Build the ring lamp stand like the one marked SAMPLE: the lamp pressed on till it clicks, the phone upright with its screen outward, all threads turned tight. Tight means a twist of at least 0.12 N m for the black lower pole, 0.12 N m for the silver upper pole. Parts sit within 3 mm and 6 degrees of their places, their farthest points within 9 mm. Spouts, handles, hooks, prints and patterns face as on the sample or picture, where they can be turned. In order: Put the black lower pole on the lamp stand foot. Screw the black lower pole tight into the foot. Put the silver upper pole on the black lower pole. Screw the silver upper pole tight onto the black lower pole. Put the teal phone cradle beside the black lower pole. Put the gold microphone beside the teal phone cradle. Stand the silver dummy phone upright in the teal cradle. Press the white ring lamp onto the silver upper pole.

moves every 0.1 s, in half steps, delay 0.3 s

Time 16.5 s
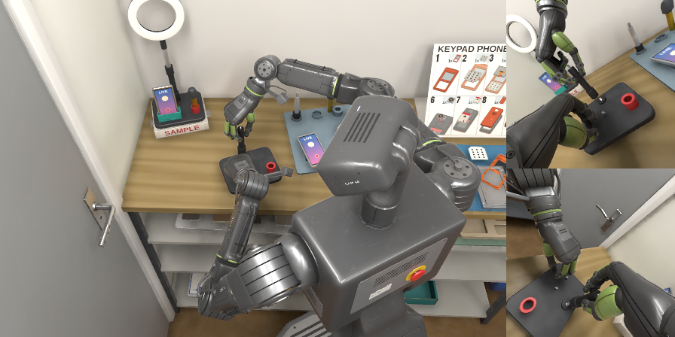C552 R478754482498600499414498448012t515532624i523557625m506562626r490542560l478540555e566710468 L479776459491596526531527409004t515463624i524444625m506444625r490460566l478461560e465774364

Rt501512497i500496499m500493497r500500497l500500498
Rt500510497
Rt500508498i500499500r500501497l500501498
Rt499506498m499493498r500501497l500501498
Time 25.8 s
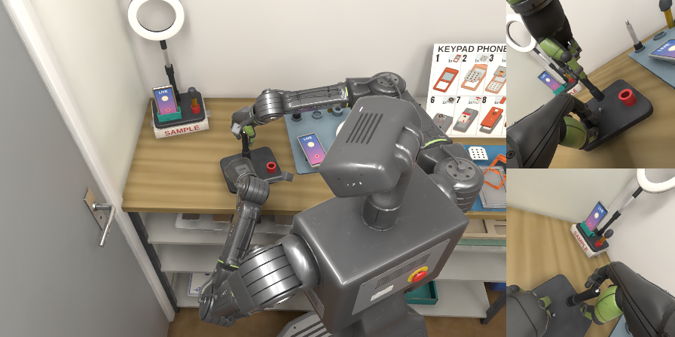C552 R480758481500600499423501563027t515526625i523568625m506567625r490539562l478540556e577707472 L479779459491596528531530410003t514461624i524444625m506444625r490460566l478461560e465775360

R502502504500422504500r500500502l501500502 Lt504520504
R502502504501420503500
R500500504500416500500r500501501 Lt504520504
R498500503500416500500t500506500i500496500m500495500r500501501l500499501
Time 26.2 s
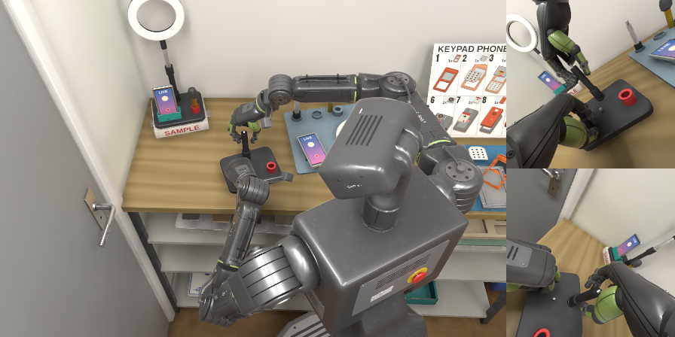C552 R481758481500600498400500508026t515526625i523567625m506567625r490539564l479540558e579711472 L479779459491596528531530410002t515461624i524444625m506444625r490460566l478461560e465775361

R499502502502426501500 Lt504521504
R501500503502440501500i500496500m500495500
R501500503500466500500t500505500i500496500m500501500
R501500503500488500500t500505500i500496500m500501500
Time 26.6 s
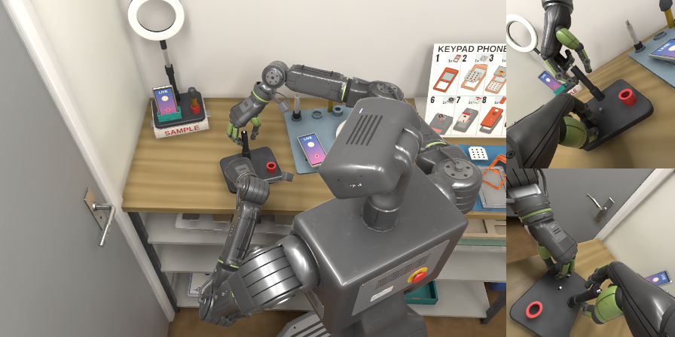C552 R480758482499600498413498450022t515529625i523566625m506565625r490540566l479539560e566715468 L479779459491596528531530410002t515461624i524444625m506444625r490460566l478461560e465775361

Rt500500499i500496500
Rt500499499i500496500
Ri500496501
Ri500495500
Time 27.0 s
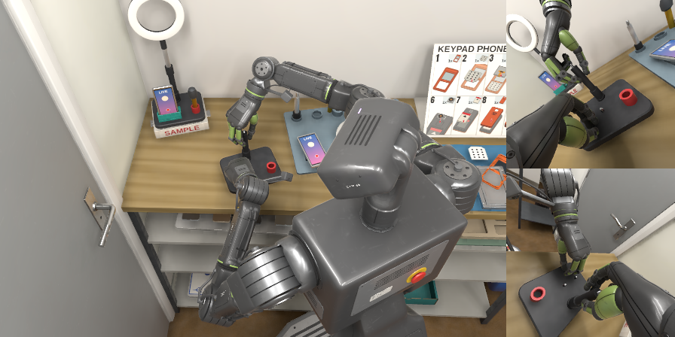C552 R480758482499600498426498433014t515533625i523561625m506565625r490540566l479539560e560714465 L479779459491595528531530410003t516461624i524444625m506444625r490460566l478461560e465775361

R501502503t500501500i500499500m500498500 Lt503521503
R501502506t501506499i499498498m500496499r500500498l500501498
Rt501508498i499497498m500496498r500500497l501500497
Rt501508498m500496498 Lt503522504
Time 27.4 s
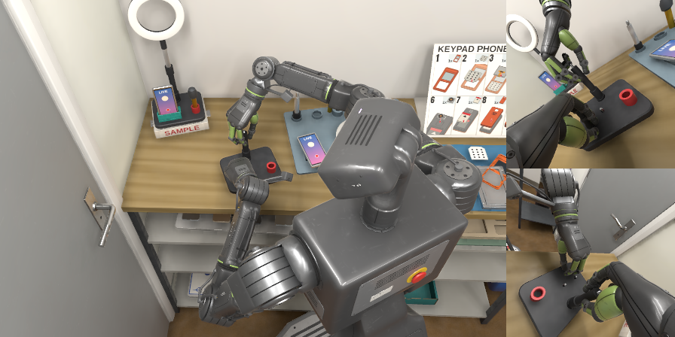C552 R480758482499600498426498433014t515532624i524557626m506565625r490540566l479539560e560714465 L479779459491595528531530410003t516461624i524444625m506444625r490460566l478461560e465775361

Rt500508497i499495498m500495498r500500497l501501497
Rt500510497i499494498m500494498r500500497l501500497 Lt502522504
R500500504500508500500t501512496i499493497m499493497
R501500503500530500500t501514495i498492497m499492497r500500497l500500498
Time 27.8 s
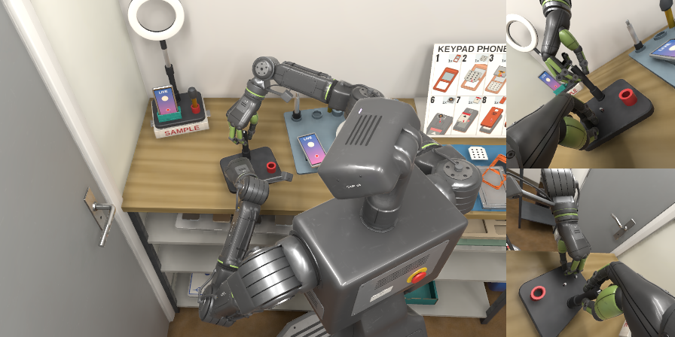C552 R480758482499600498426498433011t515535624i524558625m506563625r490540563l479539557e560714465 L479779459491595528531530410003t516461623i524444625m506444625r490460566l478461560e465775361

R501500503500554500500t501515495i498492497l500500498
R501500503500572500500i498492497m500492497r500500497l500500498
R501500503500582500500r500501498l500501498e573486523 Lt501522504
R499498502500584500500t500514495 Lt501521504
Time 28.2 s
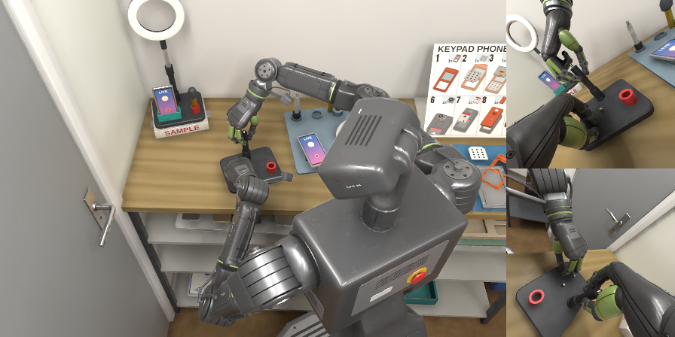C552 R480758482499600498414499449010t516535623i524557625m506563625r491540560l479540554e567715468 L479779459491595528531530410003t515461623i524444625m506444625r490460566l478461560e465775361

R499498502499582502500
R499500502499582502500r499501499l500501499e523490505
R499498502500584500500e503506499
R499498502498588499500
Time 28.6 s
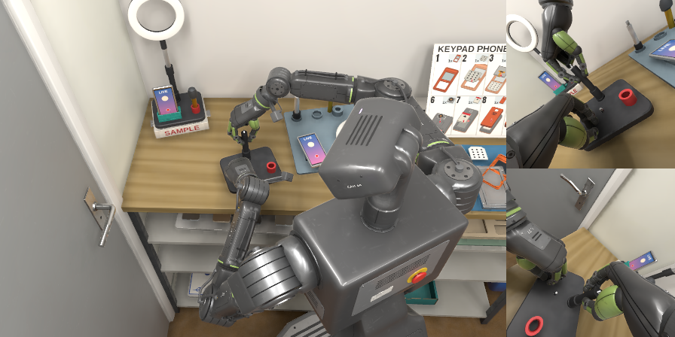C552 R480758482499600498400500507010t516536623i524557625m506563625r491541558l479541552e579711472 L479779459491595528531530410002t515461623i524444625m506444625r490460566l478461560e465775361

R499498502498594499500r500501499
R500498504500602500500
R500498504501610498500t500512496r500501499
R500498504501614498500t500511497i499493498m500493497r500501499e410492466 Lt501520504
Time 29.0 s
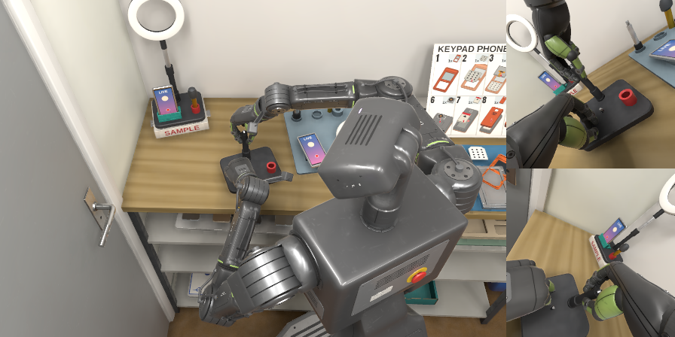C552 R480759481499600498424501565010t515536623i524557625m506563625r490542557l478541551e576711471 L479779459491595528531530410003t515461624i524444625m506444625r490460566l478461560e465775361

R500498504498614499500t499509497i499494498m500494497l500501500
R502498504498612499500m500494498e399486447
R502498504499600497500t500510497i498496499
R503496502501580498500t501511496i498495498e427488448
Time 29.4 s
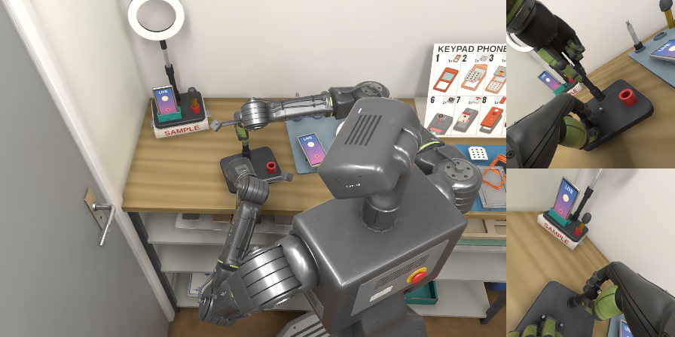C552 R479759482498600498497502600010t515535624i524556625m506563625r490543556l478542551e558711464 L479779459491595528531530410003t515461624i524444625m506444625r490460566l478461560e465775361

R504496500501542498500t500506498i499497499m500497499
R504498500500492500500t500501500i501499500m500499500 Lt500521503
R504498500500446500500t500498500i501501500m500502500
R504498500499412502500t499496500i500503499m500504499
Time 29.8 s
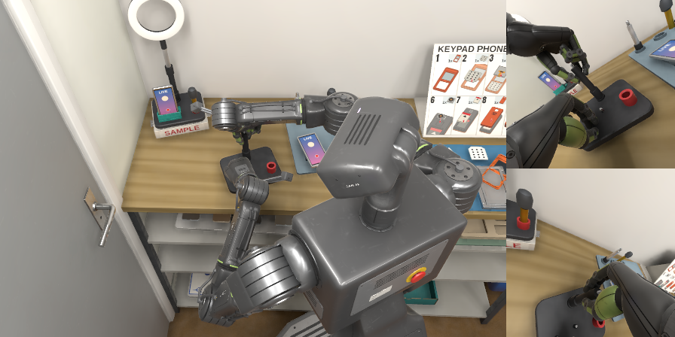C552 R479759482499600499551501586011t515535624i524557625m507563625r490543556l478542551e543709454 L479779459491596528531530410002t515461624i524444625m506444625r490460566l478461560e465775361

R506500499499392502500t499494500i500509500m500506500r500499502l500499501e592492560
R504500498500386500500t499494500i499509500m500503500r500498504l500499502
R504500498500384500500i499506500m500500501l501498505 Lt501521504
R504500498499384502500t500498500i499502500m500499500r500499506l500499503e593504534
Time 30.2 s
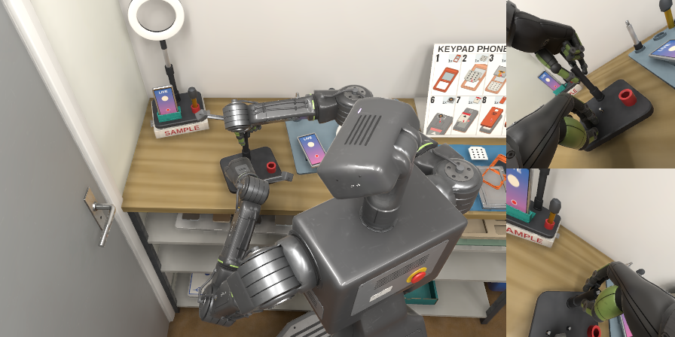C552 R479758482499600499499501600018t515530624i524561625m507567625r490543556l478542551e557708464 L479779459491596528531530410003t514461623i524444625m506444625r490460566l478461560e465775361

R504502498499390502500l501498505 Lt501520504
R503500499501400503500r500499504l500499504e557496515
R503500499501410503500r500499503l501499504 Lt502519504
R503498502501416503500r500500502 L499532497
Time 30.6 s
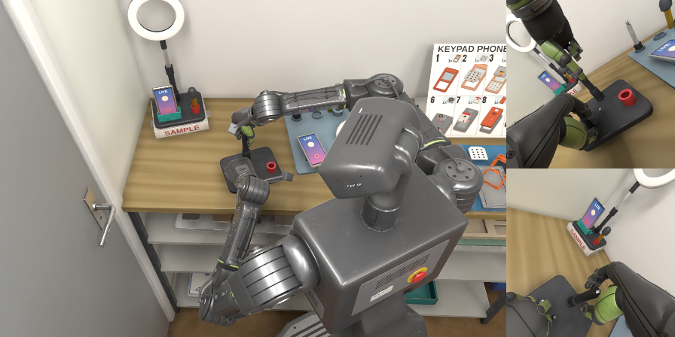C552 R480758482500600498427501568026t515526624i524567625m507567625r490541562l478540556e575708471 L479779459491596528531530410003t514461623i524444625m506444625r490460566l478461560e465775361

R501500503498418503500r500500502
R500502504499420502500t500504500i500496500m500495500 Lt502519504
R501502503501418503500
R501500503502414501500t500504500i500496500m500495500
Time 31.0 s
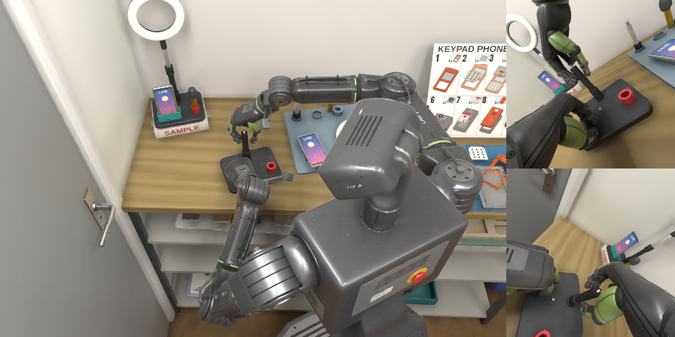C552 R480758482500600498401500511026t515526624i523567625m507567625r490540565l479539559e579711472 L479779459491596528531530410002t515461623i524444625m506444625r490460566l478461560e465776361

R501500503500418500500t500504500i500495500m499500500
R499500502500430500500i500501500 Lt502518504
R502502501500456500500t500503500i500501500
R502500501502502501500t500503500
